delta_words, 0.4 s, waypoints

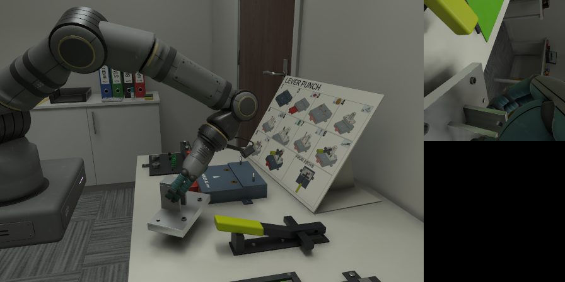R -75 293 578, -56 80 22, -31 4 -95, 27, tips 15 19 105, 20 59 106, 6 58 105. Base. Camera 385, 0 31 95, 100 1 0

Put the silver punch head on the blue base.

R right 27 up 10 away 35 tipaway 1 cw 29 tipright 6 close 15t501535485i498480493m498482492 B500500500
